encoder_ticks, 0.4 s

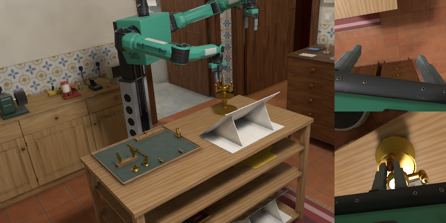R joints 80 2 -97 87 -100 82 -58, 513 121 195, 0 0 -100, 59 81 0, 14. L joints 107 57 -90 85 -82 105 -101, 623 420 483, 0 0 -100, -77 64 0, 110. Torso joints 753. Base. Camera 1444 -1738 902, -54 74 -40, 83 55 -10
2957,2071,943,3034,912,2982,1388,14,3260,2694,1023,3015,1113,3237,901,110,753,0,0,2048

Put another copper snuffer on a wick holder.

2957,2072,943,3035,913,2983,1388,29,3260,2694,1023,3015,1113,3237,901,110,753,0,0,2048
